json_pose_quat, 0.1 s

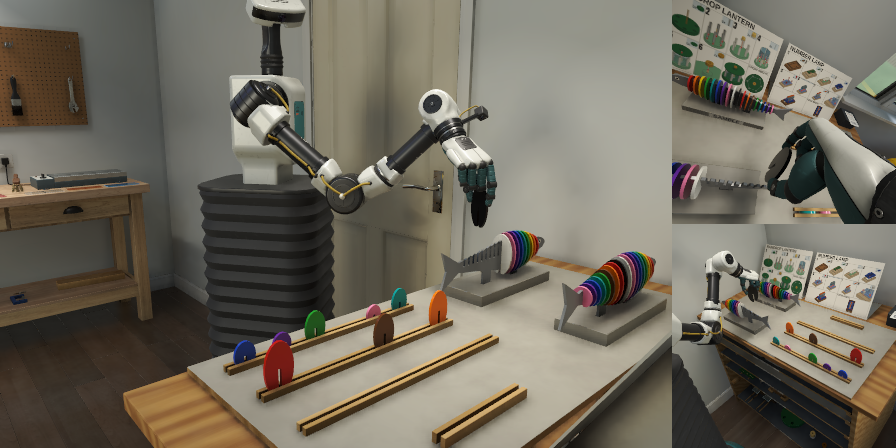R 582 -313 245, 13 7 -99, 58 -81 2, 31, tips 15 15 125, 15 77 125, 6 45 63, -10 43 56, -22 41 51. Base. Camera 565 -1468 439, -25 94 -22, 97 25 -1
{"arm": {"position": [0.582, -0.313, 0.245], "rotation": [0.013, -0.949, -0.306, -0.075], "gripper": 0.031, "thumb": [0.015, 0.015, 0.125], "index": [0.015, 0.077, 0.125], "middle": [0.006, 0.045, 0.063], "ring": [-0.010, 0.043, 0.056], "little": [-0.022, 0.041, 0.051]}, "base": [0.000, 0.000, 0.000]}

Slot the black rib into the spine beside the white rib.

{"arm": {"position": [0.611, -0.261, 0.250], "rotation": [0.020, -0.917, -0.392, -0.073], "gripper": 0.015, "thumb": [0.016, 0.028, 0.122], "index": [0.016, 0.066, 0.123], "ring": [-0.010, 0.044, 0.055], "little": [-0.021, 0.041, 0.052]}}
